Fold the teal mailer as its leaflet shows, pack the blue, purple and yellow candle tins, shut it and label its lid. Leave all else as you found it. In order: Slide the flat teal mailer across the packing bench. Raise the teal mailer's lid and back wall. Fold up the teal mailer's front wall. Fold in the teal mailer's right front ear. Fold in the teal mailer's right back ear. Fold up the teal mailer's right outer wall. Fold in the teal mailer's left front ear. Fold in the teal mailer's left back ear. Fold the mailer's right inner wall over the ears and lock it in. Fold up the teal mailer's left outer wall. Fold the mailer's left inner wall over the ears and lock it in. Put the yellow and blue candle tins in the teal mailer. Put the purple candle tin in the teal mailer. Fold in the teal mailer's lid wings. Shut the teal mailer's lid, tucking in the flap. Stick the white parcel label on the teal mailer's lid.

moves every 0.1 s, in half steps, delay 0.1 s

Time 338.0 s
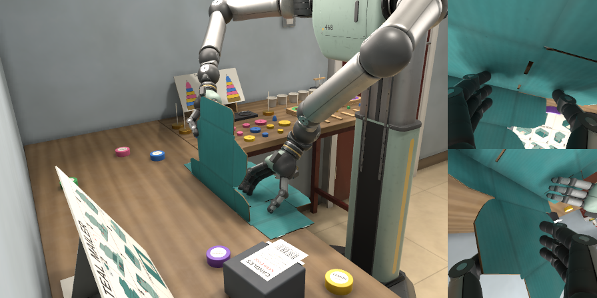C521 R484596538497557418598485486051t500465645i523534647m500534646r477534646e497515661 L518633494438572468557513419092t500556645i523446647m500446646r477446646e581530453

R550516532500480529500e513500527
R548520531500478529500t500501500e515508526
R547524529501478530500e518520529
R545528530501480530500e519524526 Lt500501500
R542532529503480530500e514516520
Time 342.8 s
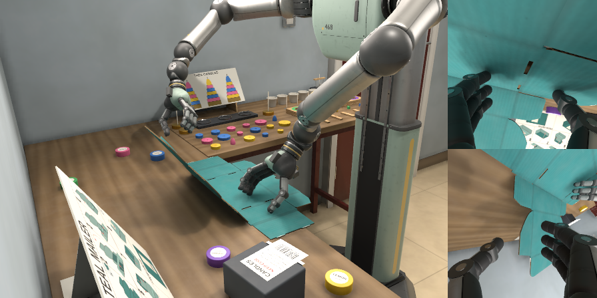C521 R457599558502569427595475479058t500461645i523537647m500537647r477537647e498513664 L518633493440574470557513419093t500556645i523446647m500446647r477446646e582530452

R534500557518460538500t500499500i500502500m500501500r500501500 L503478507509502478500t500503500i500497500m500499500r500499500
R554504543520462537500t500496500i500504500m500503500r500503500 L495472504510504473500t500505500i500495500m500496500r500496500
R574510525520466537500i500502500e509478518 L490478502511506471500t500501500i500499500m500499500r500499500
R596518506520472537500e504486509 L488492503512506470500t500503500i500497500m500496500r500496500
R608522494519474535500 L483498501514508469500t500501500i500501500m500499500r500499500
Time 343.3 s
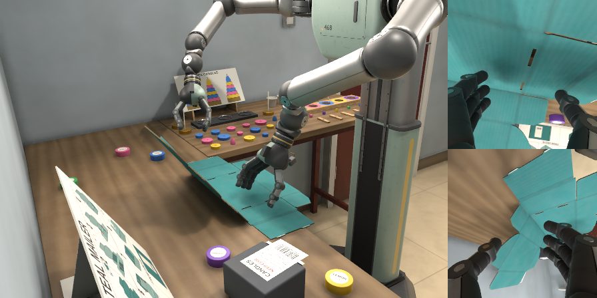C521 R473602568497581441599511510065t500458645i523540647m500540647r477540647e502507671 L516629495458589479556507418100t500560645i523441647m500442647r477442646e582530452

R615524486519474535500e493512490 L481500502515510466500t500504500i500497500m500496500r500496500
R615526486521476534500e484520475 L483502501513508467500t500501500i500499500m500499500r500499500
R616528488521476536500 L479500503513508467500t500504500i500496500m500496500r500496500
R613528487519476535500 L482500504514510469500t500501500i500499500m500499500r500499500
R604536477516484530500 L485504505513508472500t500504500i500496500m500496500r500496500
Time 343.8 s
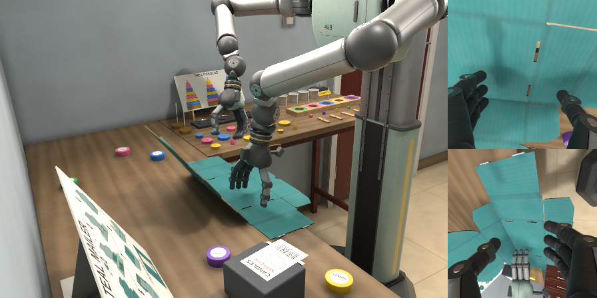C521 R503610564481587454585538537065t500457645i523540647m500540647r477540647e497512663 L511629496486599494550502413108t500564645i523438647m500438647r477438647e573527458

R594544465516492524500 L486510502512506474500t500501500i500499500m500499500r500499500
R584554454513500518500e459552329 L490518502508504483500t500504500i500496500m500496500r500496500
R575558449510506513500e482562316 L497526499503502492500t500506500i500494500m500494500r500493500
R565550454507506510500e507564340 L504528498501502497500t500507500i500493500m500493500r500493500
R551536463506504508500 L504524500i500496500
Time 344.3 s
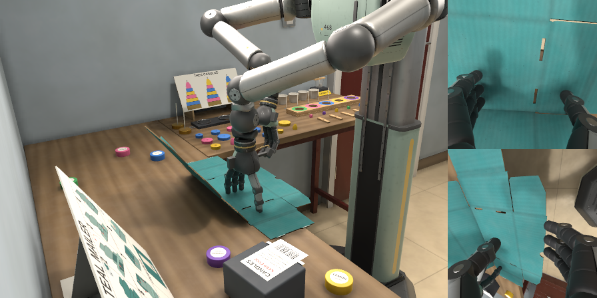C521 R524624553468587463578546542065t500457645i523540647m500540647r477540647e491527621 L509634497500600500547500412122t500570645i523431647m500431647r477431646e567529465

R529518482 L505520502
R509506496501502502500 L504522503r500499500
L505524502
hold
Lt500500501i500498499m500498499
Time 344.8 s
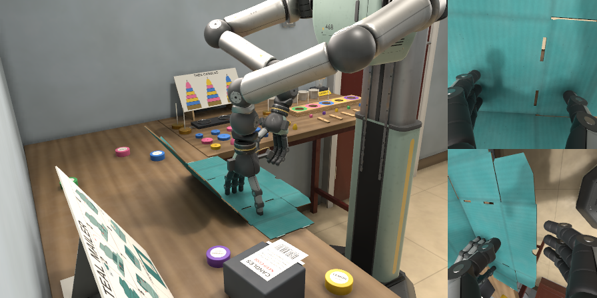C521 R528626551465587465578547542065t500457645i523540647m500540647r477540647e493532612 L509635497499600501547501412125t500573644i523430647m500430647r477429647e567530466

hold
hold
Li500497499
Lt500499501
R500498500 Li500496500
Lm500499500
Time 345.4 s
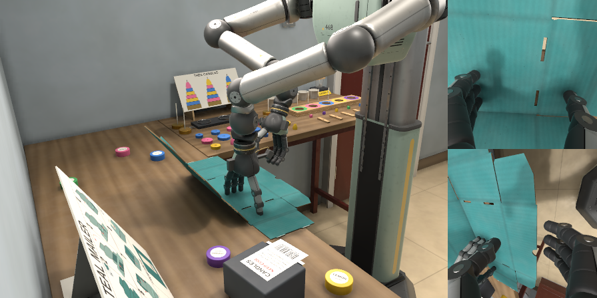C521 R528626551466587465578547542065t500457645i523540647m500540647r477540647e493532613 L509635497499600500547501412126t500573645i523429646m500429646r477429646e567530466

Li500498500
Lt500498500
hold
R499508498 Li500500499
R499524494 Li500501500
R496540491 Lt500497501
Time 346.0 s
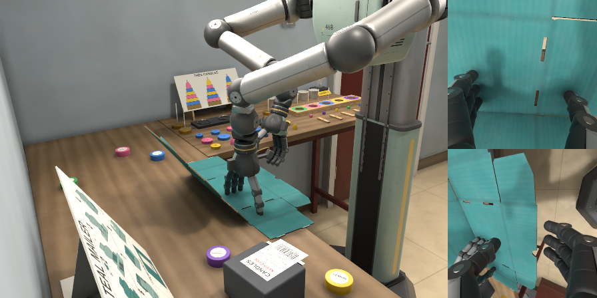C521 R528629551466587465578547542065t500457645i523540647m500540647r477540647e493533613 L509635497499600500547501412126t500574644i523428646m500429646r477429646e567530466

R491548485
R480540481 Lr500500501
R469518477 Li500502501m500500501
R466490480502500499500 Lt500496502
R473468486e490470498
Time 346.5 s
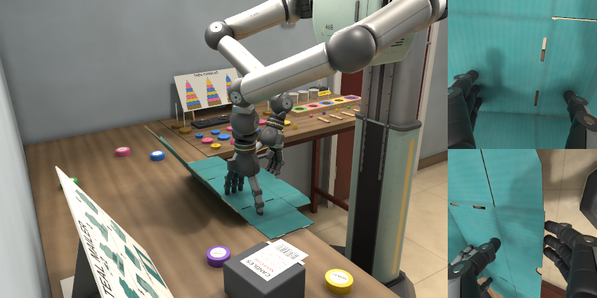C521 R522636546466587466578547542065t500457645i523540647m500540647r477541647e493533613 L509635497499600500547501412126t500573644i523428646m500429647r477429647e567530466

R481456489503500496500 Li500502501m500501500
R481450487506500493500 Li500503501
R474450483507502492500 Lt500496502
R466452479507504492500r500495500
R459458475507504492500m500497500r500494500 Lt500495502r500500499
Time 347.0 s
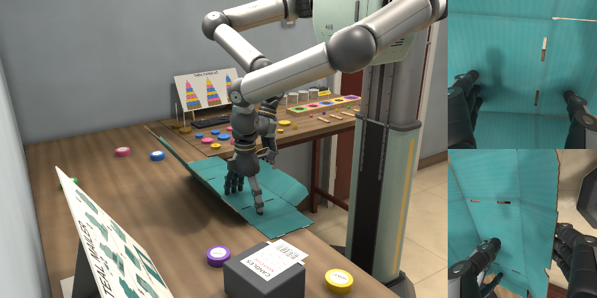C521 R517625543470590470580541544068t500457645i523542647m500543647r477545647e491525612 L509635497499600500547501412126t500573645i523428646m500429647r477429647e567530466

R454464473507502492500
R451474472507502492500m500496499r500493499 Li500503501
R451484472507502492500i500497499m500495499
R451494472508502494500i500496499r500494499 Lt500494502i500504501
R451504472508502494500
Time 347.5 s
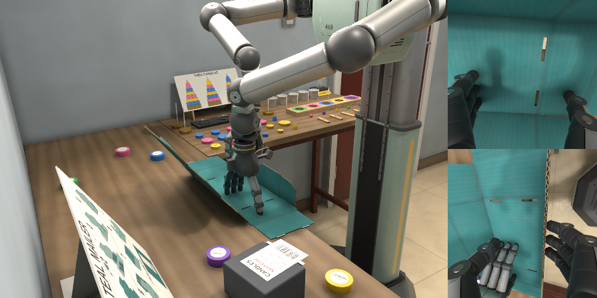C521 R504619536477595478584531545067t500457645i523543646m500542646r477541646e490517611 L509635497499600500547501412126t500573645i523428646m500429646r477429646e567530466

R457510474506500495500i500496500m500496500r500495500e501496484
R466512480505500496500i500495500m500496500e503498483 Lm500502501
R476508487 Lt500494502r500501501
Rr500498500 Li500505502
Ri500495500
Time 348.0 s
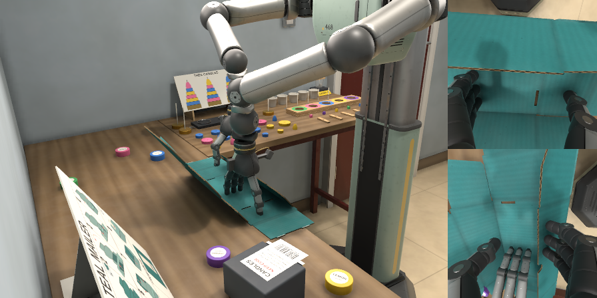C521 R498621533481596481585526546065t500457645i523543646m500540646r477538646e491517608 L509635497499600500547501412126t500573645i523428646m500429646r477429646e567529466

R497502499500500500500i500494500r500500501 Lt500493502
hold
Rr500501500 Li500506502
R499500498i500494500m500498501r500502500 Lm500503501
R508494503499500503500
R520484510495500504500i500494500r500502500
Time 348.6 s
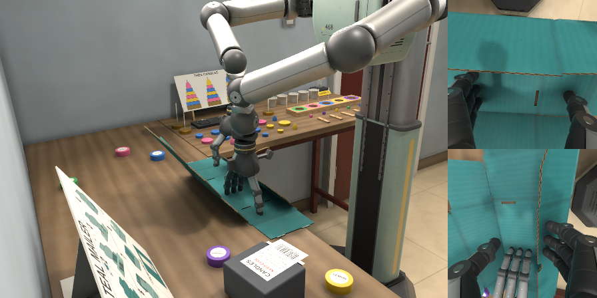C521 R497621532481596481585525546065t500457645i523542646m500540646r477539647e491517608 L509635497499600500547501412126t500573645i523428646m500429646r477429647e567530466

R531476523492504502500m500499500
R539470535489510494500 Lt500492503m500503501
R538468548483518483500m500501500 Li500507502
R533468555480528472500i500498500
R529472562479532466500i500499500m500502500 Lt500491503
